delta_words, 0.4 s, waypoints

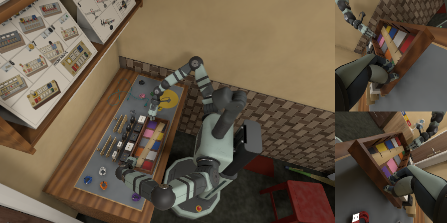R 14 1139 755, -5 100 0, -29 -1 -96, 2, tips 12 30 104, 19 45 106, 6 45 105, -9 36 47. L -91 1140 403, -5 100 2, -27 0 -96, 2, tips 13 -32 105, 21 -46 105, 7 -47 106, -8 -36 47. Base. Camera 1224, 8 81 58, 99 -10 0

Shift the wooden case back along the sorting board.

R down 3 tipleft 1 close 2t504531483i497483492m498487493r500500500 L down 3 tipleft 1 close 2t504467482i495517491m497516490r500500500 B500500500
